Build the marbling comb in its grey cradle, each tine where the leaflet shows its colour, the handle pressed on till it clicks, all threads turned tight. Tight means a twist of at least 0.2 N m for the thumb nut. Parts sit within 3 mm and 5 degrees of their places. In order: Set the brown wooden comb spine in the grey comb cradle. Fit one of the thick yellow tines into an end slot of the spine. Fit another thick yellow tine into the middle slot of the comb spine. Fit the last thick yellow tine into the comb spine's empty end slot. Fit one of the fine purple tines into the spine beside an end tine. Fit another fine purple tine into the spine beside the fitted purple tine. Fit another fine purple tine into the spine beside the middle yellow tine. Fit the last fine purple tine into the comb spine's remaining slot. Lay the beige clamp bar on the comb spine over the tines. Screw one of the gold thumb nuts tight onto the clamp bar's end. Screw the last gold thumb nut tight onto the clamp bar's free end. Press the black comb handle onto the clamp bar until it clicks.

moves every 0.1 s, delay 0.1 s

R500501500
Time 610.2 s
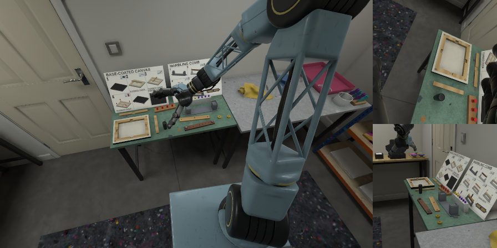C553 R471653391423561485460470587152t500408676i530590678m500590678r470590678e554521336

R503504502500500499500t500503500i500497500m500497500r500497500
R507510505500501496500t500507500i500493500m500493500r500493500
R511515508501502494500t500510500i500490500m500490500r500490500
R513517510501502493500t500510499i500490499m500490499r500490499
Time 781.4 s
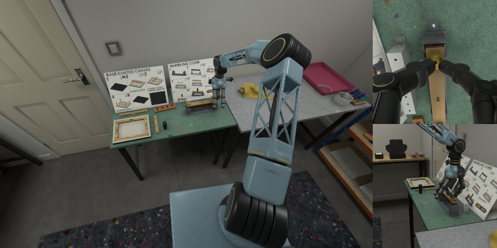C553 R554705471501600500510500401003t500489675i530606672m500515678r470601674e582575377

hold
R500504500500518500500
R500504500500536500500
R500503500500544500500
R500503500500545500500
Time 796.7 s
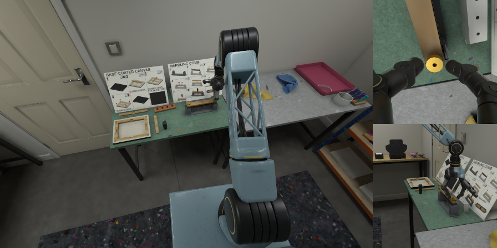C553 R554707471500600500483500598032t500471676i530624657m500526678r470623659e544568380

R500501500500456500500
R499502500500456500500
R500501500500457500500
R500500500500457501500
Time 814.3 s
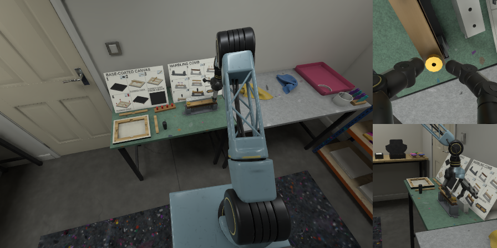C553 R553707471501600500510500599030t500472675i530625657m500526678r470625657e542569380

R501501500500457500500t500504500m500496500
R500501500500457500500t500507500
R500500500500457500500t500503500m500496500
R501501500500460500500t500503500m500496500
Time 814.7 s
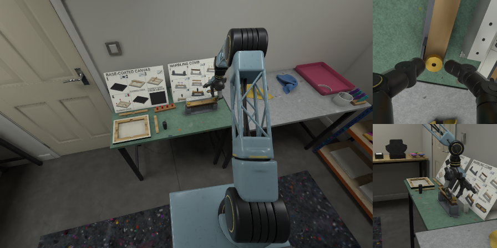C553 R554707471501600500441500581023t500477675i530625657m500523678r470625657e550568380

R500501500500475500500t500498500m500496500
Rm500496500
Rt500502500m500497499r500498501
Rt500504499i500496504m500496498r500494505
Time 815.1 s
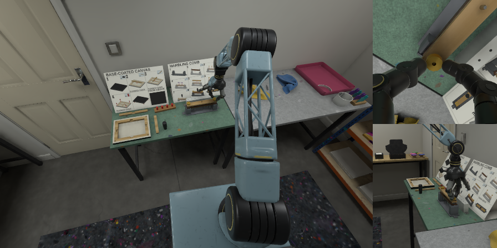C553 R553707471501600500425500566021t500475675i530625657m500520678r470625657e553568379

R501501499500503500500i500493506r500493506
R500501500500517500500t500504499i500492507r500492506
R500501500500532500500i500494505m500496499r500492506
R500502500500540500500i500495504r500492506
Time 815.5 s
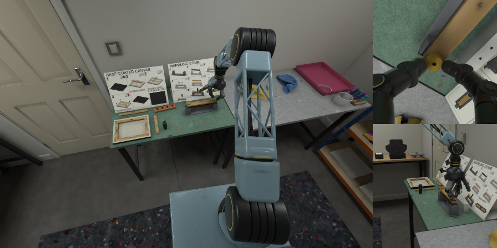C553 R554707471501600500443500582017t500478675i530617664m500519677r470615665e550568380

R500502500500541500500i500497502r500492505
R500502500500541500500r500493504
R500502500500541500500r500495503
R499502500500541500500i500497502
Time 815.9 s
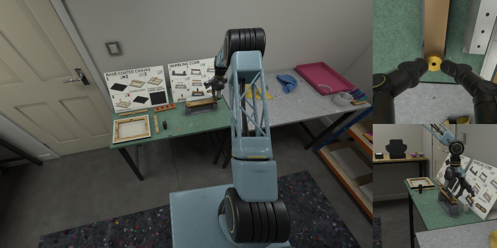C553 R554707471500600500493500600016t500478675i530614666m500518677r470607670e542569380

R500502500500541500500i500496503
R500502500500541500500
R499502500500541500500i500497502e478502499
R499502500500540499500t500503500i500499500
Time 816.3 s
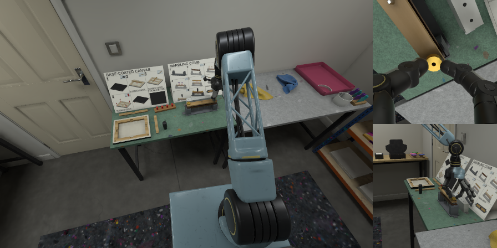C553 R554707471500600500552500586016t500478675i530610668m500518677r470606671e535570380

R499502500500540499500
R500503500500541500500i500499500
R500503500500541500500i500496502m500496499
R500503500500541499500
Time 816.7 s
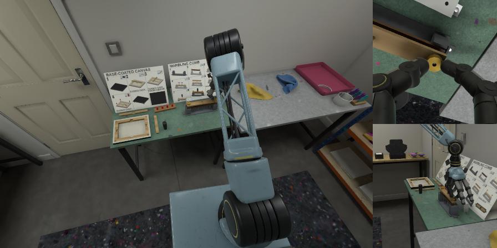C553 R554707471500600500591500541016t500479675i530609669m500518677r470606671e527572381

R500503499500540499500
R500503499500540500500
R500503500500541500500
R500503500500541499500
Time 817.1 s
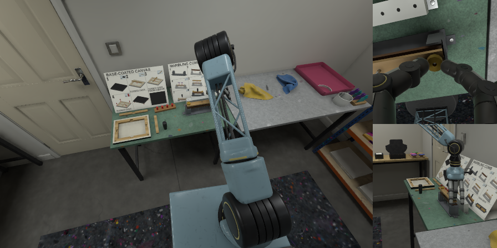C553 R554707471500600500598500482015t500480675i530605671m500519677r470606671e521575380

R499503500500541499500
R499503499500541500500
R499503499500538500500
R500503500500523500500
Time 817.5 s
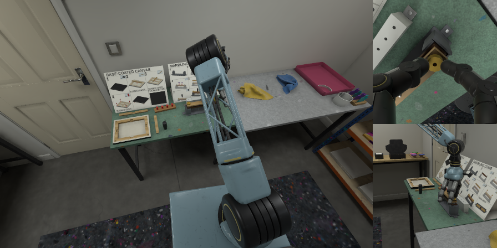C553 R554707471500600500565500424015t500480675i530605671m500519677r470606671e515578380

R500503500500508500500
hold
hold
Rm500497499
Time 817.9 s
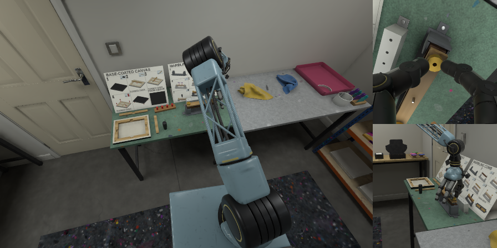C553 R554707471500600500559500419017t500479675i530605671m500520677r470606671e514579380

Rt500501500m500499500
Rt500499500m500501500
hold
Rt500498500m500501500
Rt500498500m500501500
Rt500496500m500503500
Rt500491500i500506496m500508500r500506496
Rt500490500i500512492m500509500r500512492
Rt500494501i500513491m500506501r500514490
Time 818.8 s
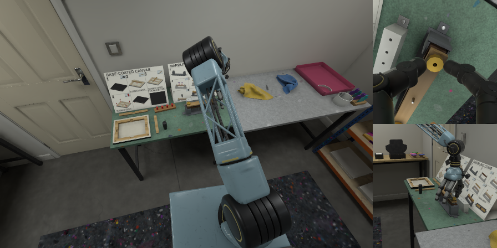C553 R554707471500600500560500420033t500471675i530613666m500528677r470613666e514579380

Rt500498501i500511492m500502501r500512491
R500502500498500498500i500508494r500508494
R500503500497500497500t500501500i500506495m500499500r500505496
R499504501496500497500i500504497
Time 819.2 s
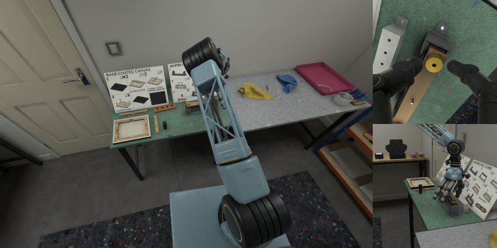C553 R554708471502600498560497420035t500470676i530622659m500528678r470624658e513581381

R500504501497500498500r500501499
R501505500498500499500
R500505500
hold
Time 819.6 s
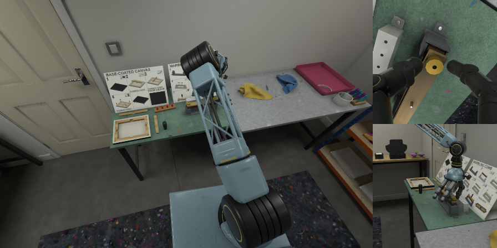C553 R554709471504600494559493420035t500470676i530625657m500528678r470624657e512584382

hold
Rt500502500m500498500
Rt500505500m500495500
Rm500495500
Rt500505500m500495500
Rt500505500m500495500
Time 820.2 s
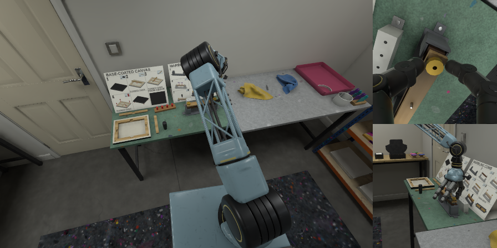C553 R554709471504600494560493420025t500475676i530625657m500523678r470624657e512584382

Rt500505500m500495500
Rt500501499m500498499
Rt500510496i500498502m500483493r500497503
Rt500521491i500495505m500468484r500493506
Rt500528487i500491508m500458477r500493506
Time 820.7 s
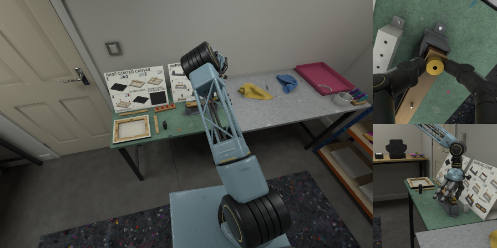C553 R554709471504600494559493420022t500476676i530624658m500522678r470624658e512584382

R500501500500501500500t500525489i500491507m500461479r500492506
R500501500500507500500i500492506m500459478r500492506
R500501501500513500500t500524489i500492506m500457476r500492506
R500501500500516500500i500492505m500457476r500492505
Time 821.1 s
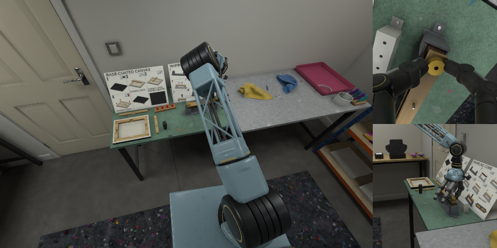C553 R554709471504600494554493416019t500479674i530613666m500522678r470614666e512585382

R500501500501517500500i500492505r500492505e494504500
R500501500501518500500i500495503m500458477r500493504
R500501500500516500500t500519492i500493504m500465482r500492505
R500500500500510500500t500514495i500492504m500472488r500492505
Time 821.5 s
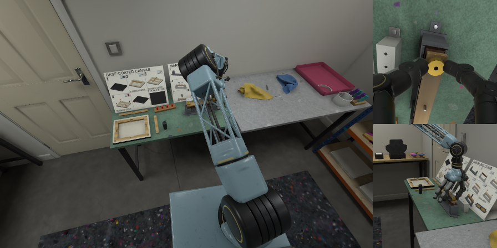C553 R554710471502600493528493404018t500479674i530604672m500521678r470604672e510587382

Rt500509497m500479492r500493504
R500500500t500513496m500475490r500498501
Rt500516494i500497501m500471487r500501499
R500501500500501500500t500521491i500497501m500466483r500501499
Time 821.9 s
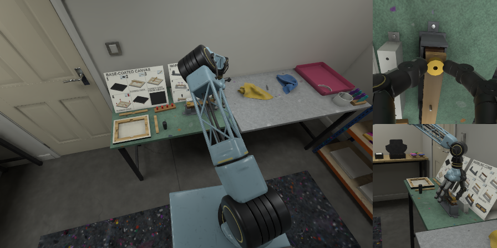C553 R554709471502600493526493404019t500478675i530598675m500521678r470598676e510587382

R500501500500507500500t500524490i500497501m500463481
R500501500500514500500t500526488m500460478r500498500
R500501500500517500500r500498501
R500501500500518500500r500497501
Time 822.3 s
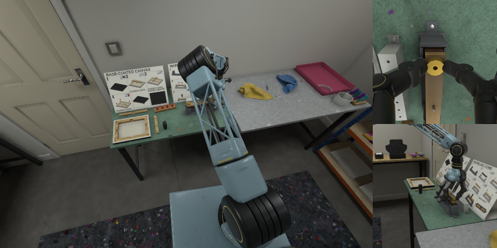C553 R554710471501600493513493401018t500478675i530595676m500520677r470597675e509588383

R500501500500518500500
R500501500500516500500
R500501500500510500500
hold
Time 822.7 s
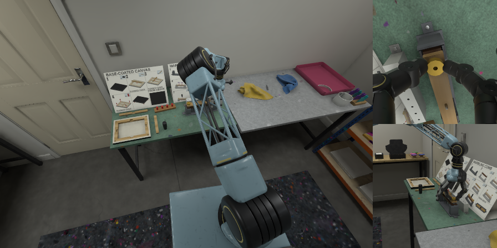C553 R554709471500600493490493401019t500478675i530594676m500521678r470595676e509589383

hold
Rt500519492m500467484
Rt500507498m500488496
Rt500499500m500501500
hold
